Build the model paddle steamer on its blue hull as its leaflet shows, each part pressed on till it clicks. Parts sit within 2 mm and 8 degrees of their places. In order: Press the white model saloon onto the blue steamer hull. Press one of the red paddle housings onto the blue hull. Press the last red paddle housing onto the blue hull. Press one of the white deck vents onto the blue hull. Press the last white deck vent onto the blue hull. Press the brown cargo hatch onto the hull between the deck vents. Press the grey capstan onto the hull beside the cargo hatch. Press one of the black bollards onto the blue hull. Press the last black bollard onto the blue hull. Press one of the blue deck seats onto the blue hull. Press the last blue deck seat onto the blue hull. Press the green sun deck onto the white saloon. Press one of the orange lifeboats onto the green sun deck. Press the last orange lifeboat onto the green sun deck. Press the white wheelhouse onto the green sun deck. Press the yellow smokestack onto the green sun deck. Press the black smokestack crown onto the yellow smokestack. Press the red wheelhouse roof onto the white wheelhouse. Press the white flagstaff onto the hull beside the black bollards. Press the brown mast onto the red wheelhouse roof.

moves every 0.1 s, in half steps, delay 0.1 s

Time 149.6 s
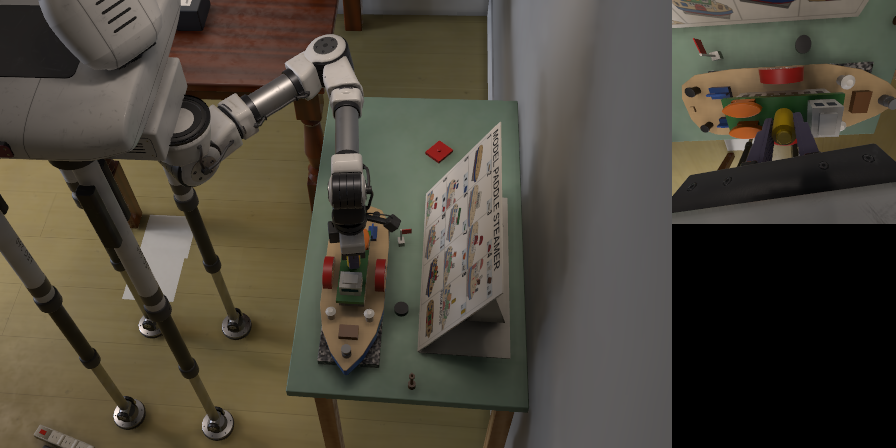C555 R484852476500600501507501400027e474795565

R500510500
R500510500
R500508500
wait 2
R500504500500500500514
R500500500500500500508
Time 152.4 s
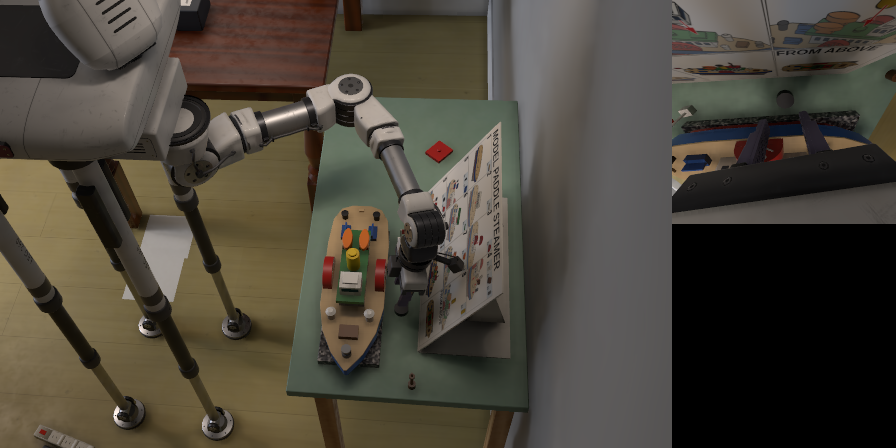C555 R508870464480598499507500400043e485809547

R501526498500500500500
R500512500
hold
hold
hold
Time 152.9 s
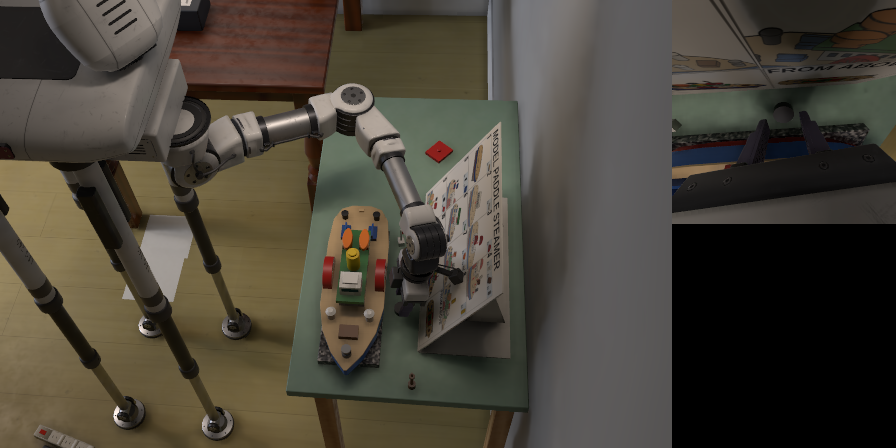C555 R508877463480598499507500400043e485813546

hold
R500508500
R498516499
R498524499
R498524499
R500520500
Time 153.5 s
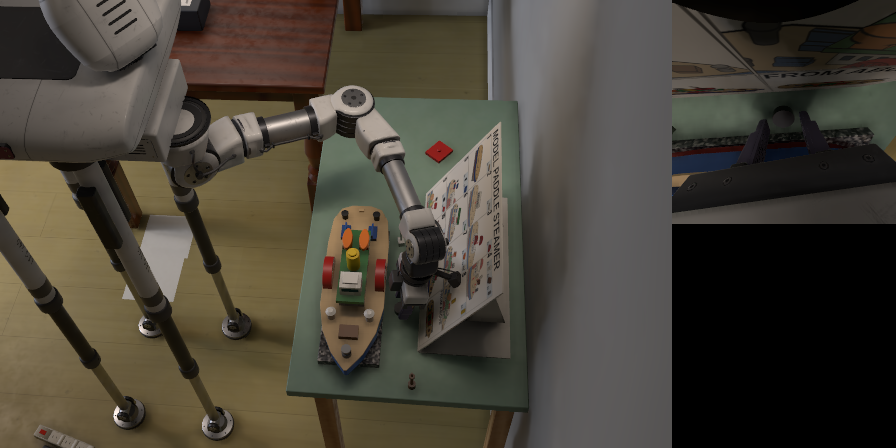C555 R508881463480598499507500400043e485815546

R499512502
hold
R500502500
hold
R500500500500500500477
hold
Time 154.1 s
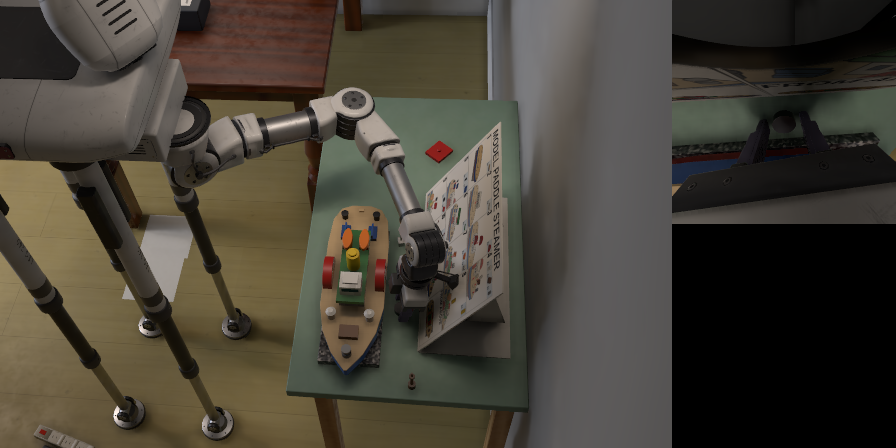C555 R508883463480598499507500400043e485816546

hold
hold
hold
hold
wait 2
R500476500
